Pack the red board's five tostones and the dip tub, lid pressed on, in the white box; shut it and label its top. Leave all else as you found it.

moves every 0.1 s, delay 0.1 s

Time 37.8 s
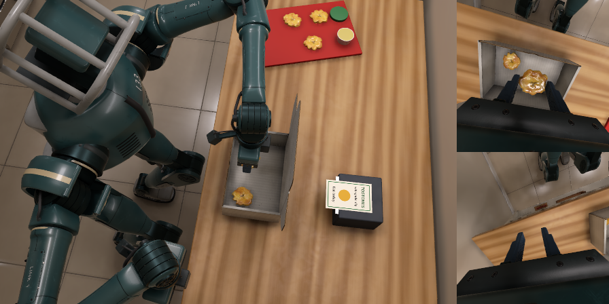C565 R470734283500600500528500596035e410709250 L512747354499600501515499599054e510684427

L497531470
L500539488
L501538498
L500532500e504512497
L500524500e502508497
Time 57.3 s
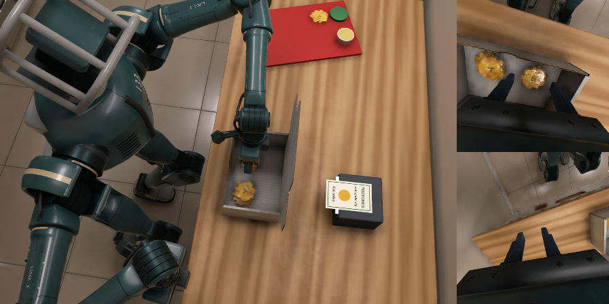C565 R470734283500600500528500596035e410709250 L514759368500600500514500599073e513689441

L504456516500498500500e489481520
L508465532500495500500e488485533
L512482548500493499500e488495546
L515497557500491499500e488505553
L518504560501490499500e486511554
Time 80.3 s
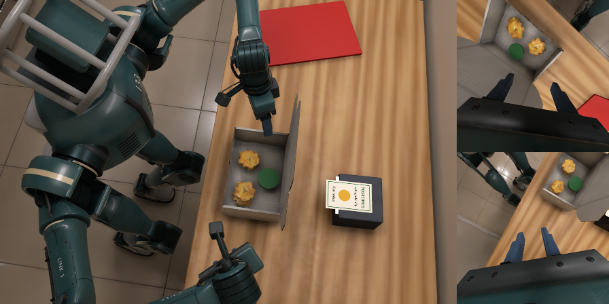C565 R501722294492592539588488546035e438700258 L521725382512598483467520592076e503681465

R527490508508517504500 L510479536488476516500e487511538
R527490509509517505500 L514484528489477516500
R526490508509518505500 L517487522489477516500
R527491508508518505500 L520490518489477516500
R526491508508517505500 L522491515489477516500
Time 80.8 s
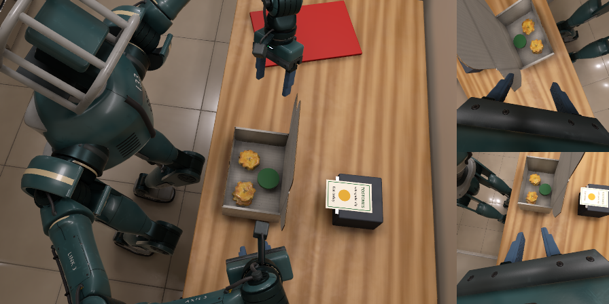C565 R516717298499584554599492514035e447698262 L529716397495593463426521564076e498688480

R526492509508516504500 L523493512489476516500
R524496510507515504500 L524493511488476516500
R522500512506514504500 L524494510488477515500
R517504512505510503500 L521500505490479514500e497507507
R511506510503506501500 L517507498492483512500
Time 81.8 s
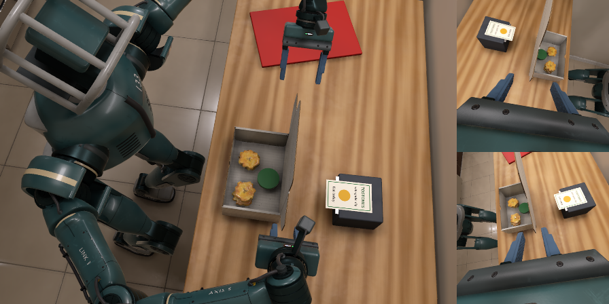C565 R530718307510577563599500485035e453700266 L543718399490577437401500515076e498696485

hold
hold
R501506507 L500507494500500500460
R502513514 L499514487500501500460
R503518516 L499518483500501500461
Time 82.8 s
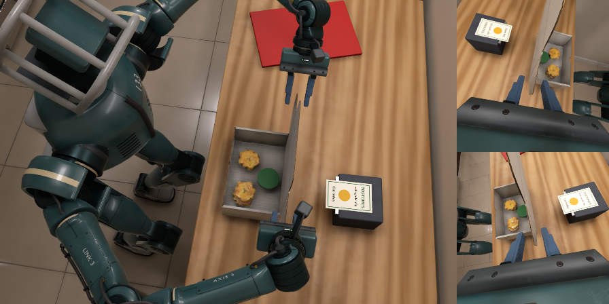C565 R531730318510577563599500485035e454704266 L542730388490577437401500516035e502698481

R501507506 L499507494
R500503502
L500500500
hold
R500500500500500500473 L500500500500500500472
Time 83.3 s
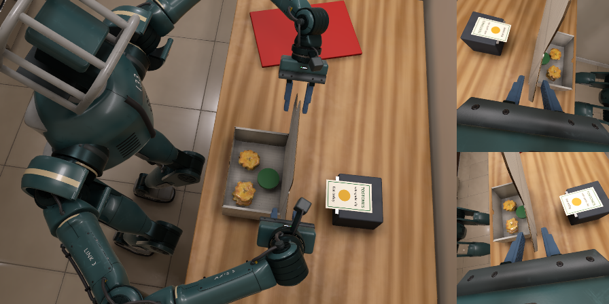C565 R532732320510577563599500485035e455704266 L542732386490577436401500515035e503699480

hold
hold
R500500500501501500500 L500500500500499500500
R499500500501504501500 L499500500500496500500
R497500501500511501500 L497500500500489499500
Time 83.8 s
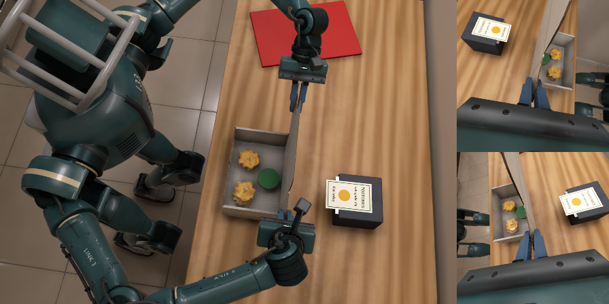C565 R531733320511576564598500482006e454704265 L542732386492577436401500513004e502699481

R495500502500518500500 L495500501500482499500
R494499503500524499500 L493499500500476500500e485489513
R494499503500528500500 L493499499500472500500e484485511
R493499504500531500497 L493499498500468500500e485481507
R493500505500534500500 L492499497500465500500e487475500
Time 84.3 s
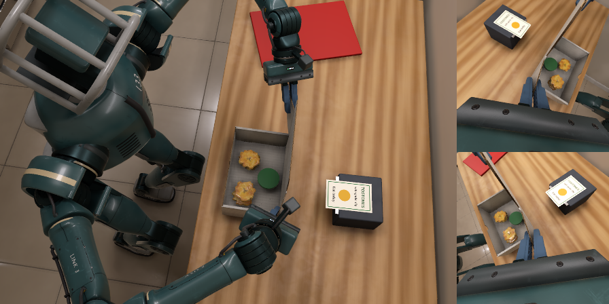C565 R528733321538577552581500441004e441701259 L538732386521577439405501468005e495692487

R493499506501535500504 L492499496499464500500
R494499507501535500500 L493499495499465500500
R496500509501535501500 L494499493500465500500
R497501509501535501500e508469518 L495500492500464500500
R498501509501536501500 L496500492499464500500e501463453
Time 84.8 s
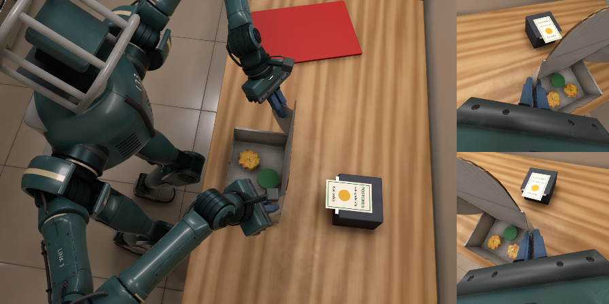C565 R526733325561577519529500404006e438688262 L534732383553577464443501418005e493675475

R499500509501535500500 L496500492499465500500e500467449
R500500508501532500500 L497499492499468500500e499474450
R500500507500527500500 L498500493499473500500e499483456
R501500505500521500500 L499500494499479500500
R501500504501516500500 L499500495500485500500
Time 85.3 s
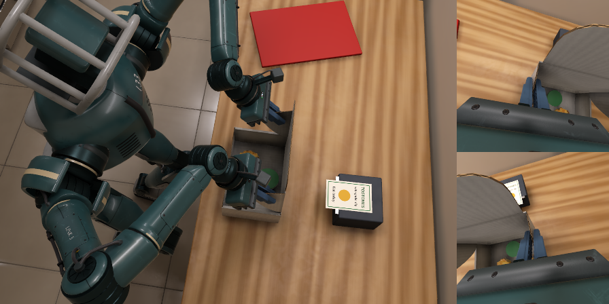C565 R525732329563576484476500403006e449675277 L533732379565576496494500400005e492663451

R501500503501509500500 L499500497500491500500
hold
L500500499
hold
R500500501501499501540 L500500499499501501520
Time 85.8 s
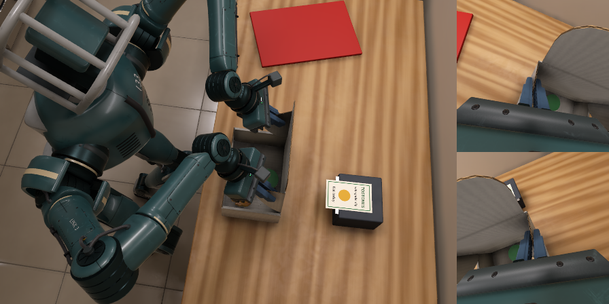C565 R526732329561576479468500405006e451674280 L533732379565576502502500400005e492662447

R499500501501498501540 L500500499499503501500
R499500500500496500540 L500499500500505501500
R497498499500492500534 L498497502500509500500
R494495498500488500500 L496494504500512500500
R492491497500484500500 L493491506500515500500
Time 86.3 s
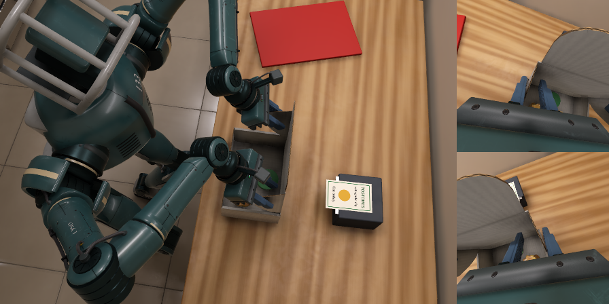C565 R524731329563577487479500402048e447675276 L532731379564577493490500401025e492663453

R490487495500482500500 L492488508500518500500
R487484494500483500500 L490486510500517500500
R485482493500484500500 L489484511500515500500e489508535
R487484491501483500500 L491484512500517501500e489512536
R491488488502482499500 L494485514500520501500e492521539
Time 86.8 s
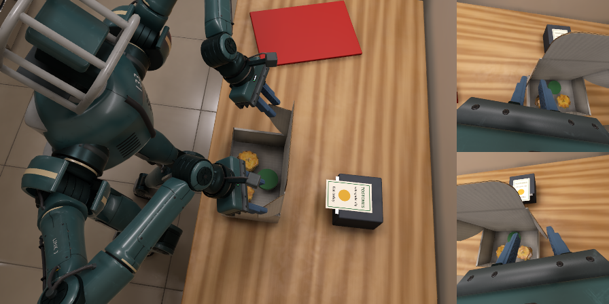C565 R518723326564577508511501401055e434682264 L527723384559577474459500409025e488668472

R497495481506477495500 L502489516501526501500e501539544
R501499476510471490500 L509493519503532501500e504548542
R504501474513470487500e470557475 L513496517503535501500e505548532
R505500478514471486500e482554483 L513497513503534501500e509542519
R507501481513471486500e494545491 L513500511503533501500e514537508
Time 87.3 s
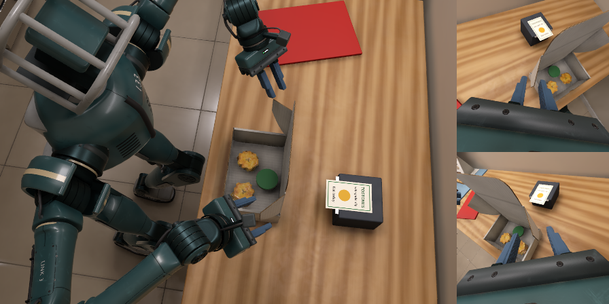C565 R518722315561559552558512419055e420706251 L531719393535579449417501444025e489691491

R511504486512471486500 L514504506502533501500e515526499
R515507491512470487500 L515507502502532501500
R519508494512469487500 L515510500502531501500
R521509495512469487500 L515513500502530501500
R519508499510475489500 L512514498501524500500
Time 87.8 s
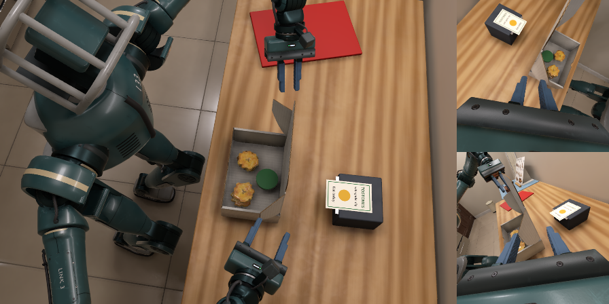C565 R526725309531531590593508465055e435720254 L539723395500581442400499499025e498700486

R515506504508482492500 L507514496501516499500
R511504507505489494500 L503511494501509499500
R508503509503493496500 L502509492500505500500
R505502507 L501506494
hold
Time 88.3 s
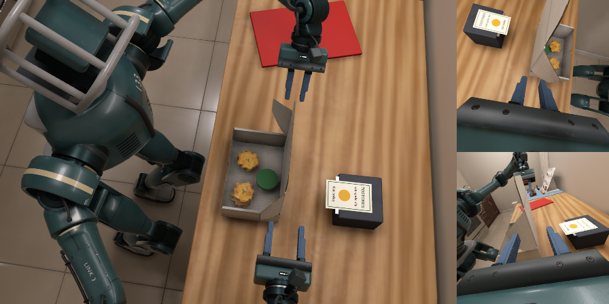C565 R532728312514520597599501486055e449725260 L541728392490581443401500517025e503702481

hold
hold
R499501502499499499500 L496500499501499500475
R499501506 L492500498
R498500509500499498500 L489500498
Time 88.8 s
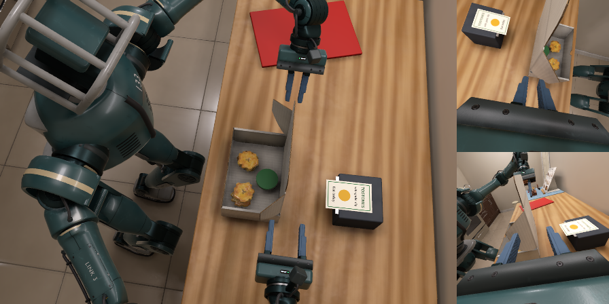C565 R532728314514521597599499486055e450725261 L539728391491582444401499516011e503701482

R497500511 L488500497500499499500
R497500513500500499500 L487500494
R496500515 L487500491
R495500516 L488500490
R494500516 L488500490
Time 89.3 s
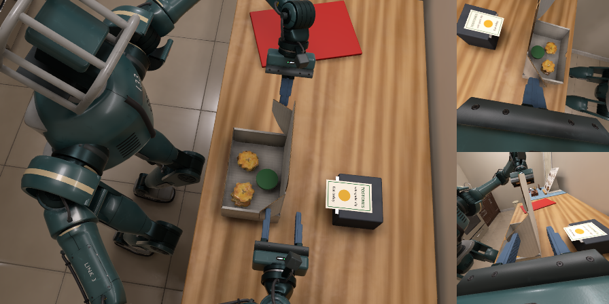C565 R530728321513520597599498487055e448726260 L533728388492582444401500515000e502701482

R496500516 L489500488
R498500516 L491500486e502494495
R500500517 L493500487
R502500517 L495500490
R505500516 L498500494
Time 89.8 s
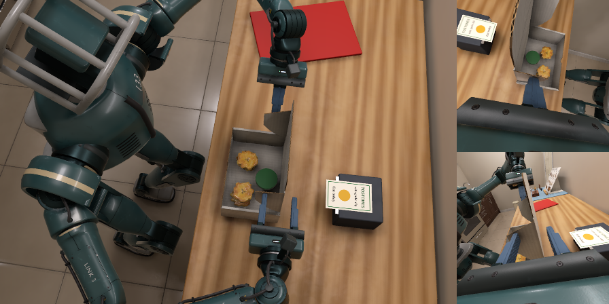C565 R529728330514520597599498487055e449726260 L528728381492582444401500515000e503699480

R507500515e509496505 L499500497
R508500512
R509500509
hold
hold
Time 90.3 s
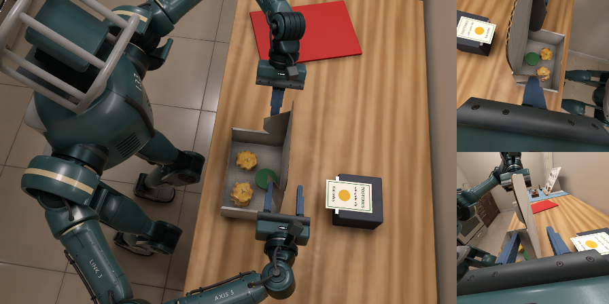C565 R533728335513520597599498487055e453725263 L528728381492582444401500515000e503698479

R500500500
hold
R500500500500500500460
R500500500500500500460
R500500501500500500460
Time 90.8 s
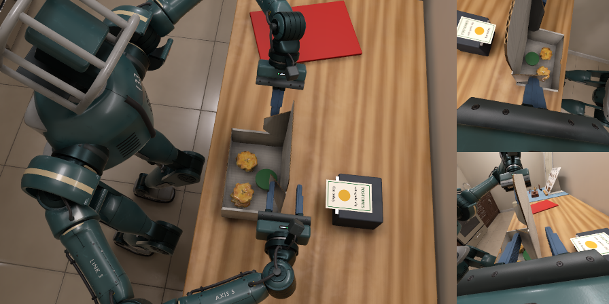C565 R532728335513520597599498487041e453725263 L528728381492582444401500515000e503698479

R500499501500499500466 L499501500500499501500
R499499502
L498501501500499500500
R497500501499499498500 L496501501
R494500501499499494500 L493502501
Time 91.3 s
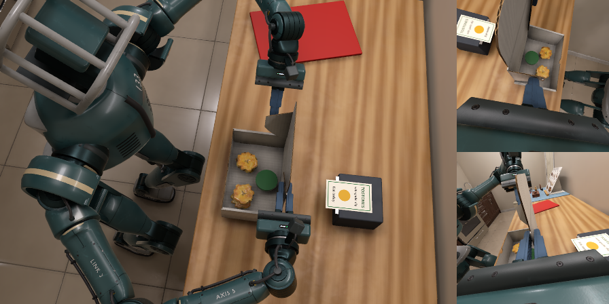C565 R532728336512521597599497488007e453725263 L527729381492582443401500513000e503699480

R490501502499500490500 L491504501
R486502502498500486497 L488507501
R483503502498500482500 L485510501
R481505502498500479500 L484513502
R480507502497500478506 L484514502
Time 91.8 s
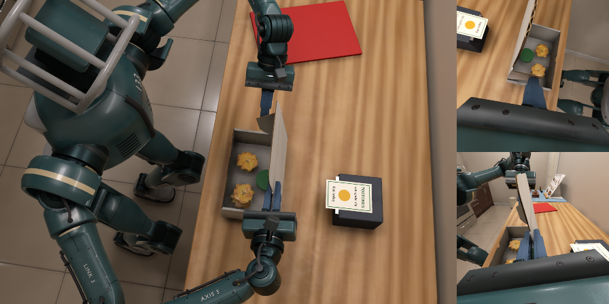C565 R524729337518520596594469489006e445729258 L520733382492582443401500513000e501700483

R480510503497500477500 L484517502
R480512503498499476500 L485519502
R482513502498499477500 L488519502
R484513502498500479500e480509495 L490516503
R487513501498500481500 L492505512500498500500e489502513
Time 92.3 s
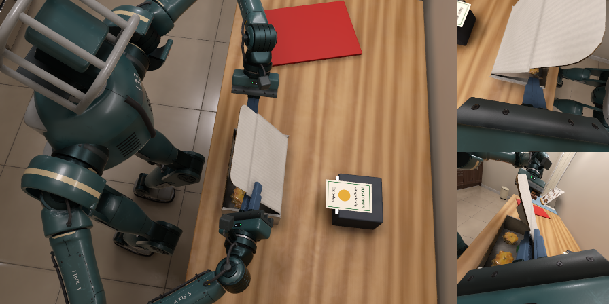C565 R514735338526515595573432491006e432735254 L513742383492582443401500513000e499704487

R489512501498499483500 L494492522500496500500e482500519
R492510501498499486500 L493481524500494500500
R494508500498500490500 L491474519501492500500
R496505500499500493500 L485464508502488501500
R498503500 L480459497503483501500
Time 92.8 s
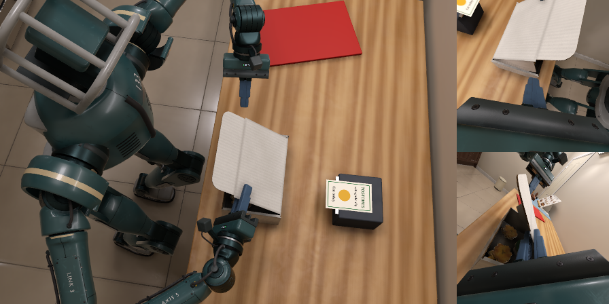C565 R510740338529512595555417494006e427738254 L508731393500582443400499499000e491702495

L480465486503480501500
R500501500501500499500 L482475475503480501500e506461475
L484483456502480501500e512450455
L485489439502480500500e515443435
R500499499 L488496434502483501500e512450427
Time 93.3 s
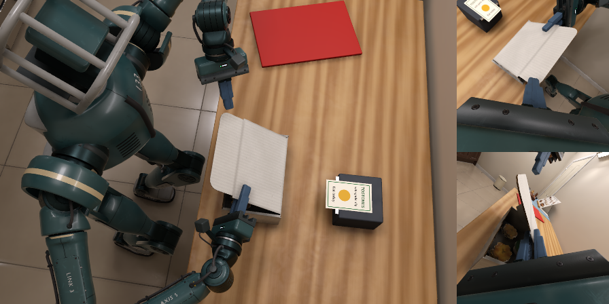C565 R510740339529512595554416494006e427739254 L499719375519586452407500463000e495679475

L491501437501487501500e506462428
L496507441500490500500e503475433
L499511444500493500500e502484438
L501512455500495500500
L502510469499496500500
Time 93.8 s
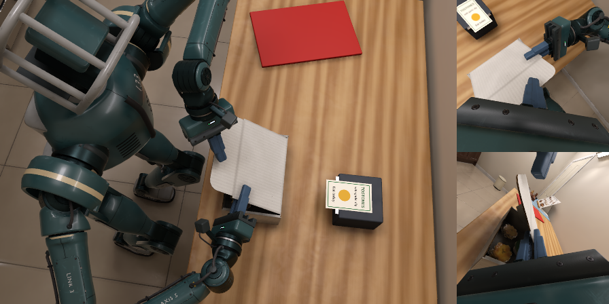C565 R510740338529512595554416494006e427739254 L496722345526587458415501448000e497665441

L501506484
hold
hold
hold
hold
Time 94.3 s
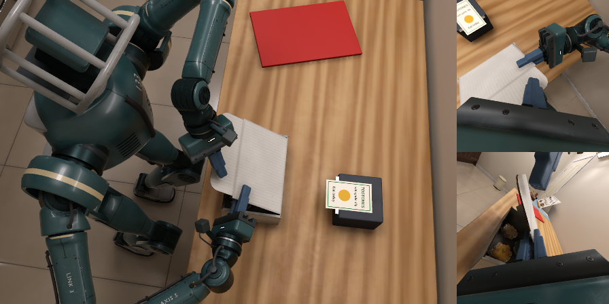C565 R510740338529512595554416494006e427739254 L496724341527586458416500446000e497665436

L499503499500501501500
L497507498
L494512499500502500500
R500500500 L492516500
L493520501
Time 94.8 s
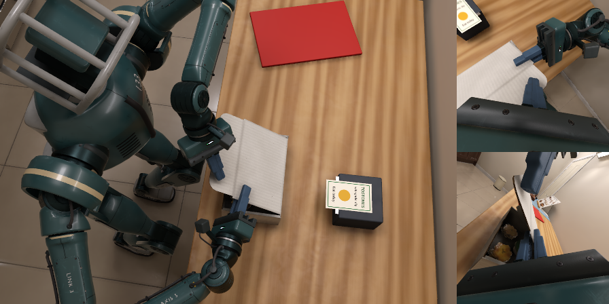C565 R510740338529512595554416494006e427739254 L494728340526586457415500448000e498666435

L495522500
L499524500
L503525499
L507523499e504505493
L510519498
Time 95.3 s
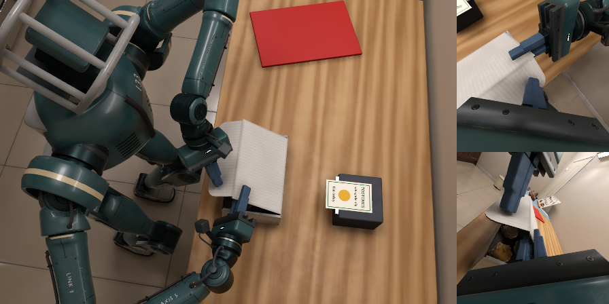C565 R510741338529512595554416494006e427739254 L495740340526586457415500448000e499668432

L513515498
L514513498
L513510499
R499500501500500499500 L510508499
R497503501500500496500 L505508500
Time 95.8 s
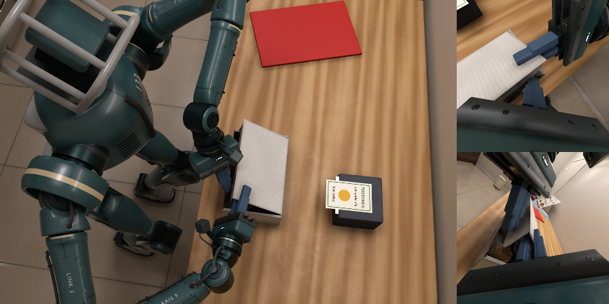C565 R510740338529512595554416494006e427739254 L500746339526586457415499448000e502672431

R496506500499500493500 L499509500
R495507500499499491500 L496509500
R495508500499499491500 L496507501
R496509500499500491500 L496505501
R496509500499500491500 L496503501
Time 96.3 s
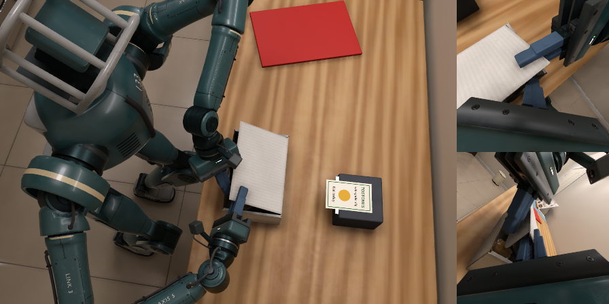C565 R508744339531509595540409496006e424742254 L499750339525587457415499448000e503673429

R497508500499500493500 L495500501
R498505500500500496500 L494496502
R498503500500499498500 L494484505
L498473509
L512468512
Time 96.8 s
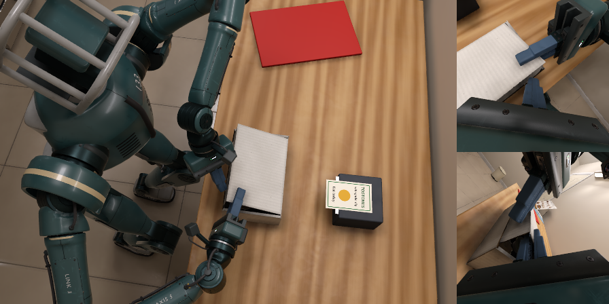C565 R507746339531508595534406497006e423744254 L496744342526586457415499448000e501670433

L526473512
L527489512e503504520
L518506512501500500500
L509512509
L504511505
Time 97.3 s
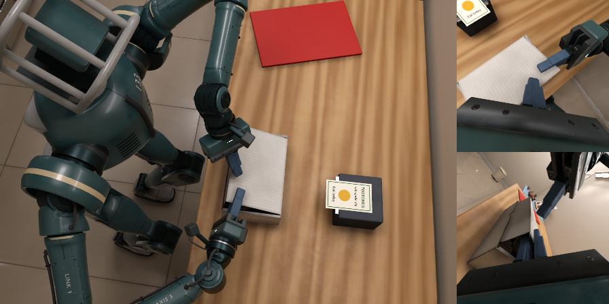C565 R507746339530508595534406497006e423744254 L506740348526587457415500448000e503672442

L501506502
hold
L500500500
hold
R501500500500500499518
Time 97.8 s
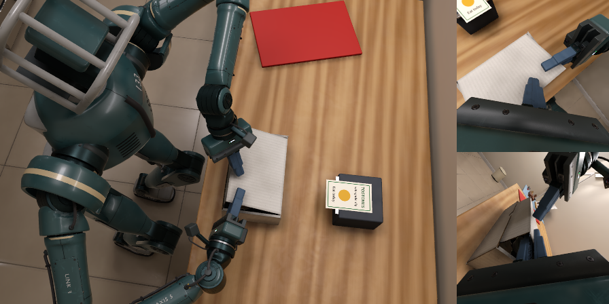C565 R507746339530508595534406497006e423744254 L507742348526587457415500448000e503673443

hold
R500499500
hold
hold
R500500499
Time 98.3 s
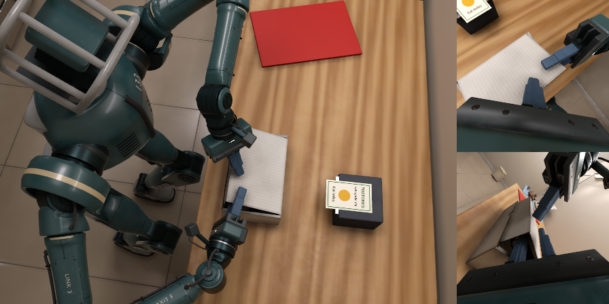C565 R507746339531508595533406497024e423744254 L507742348526587457415500448000e503673443

R500500496
R499500489
R498499482
R496499476
R496500472
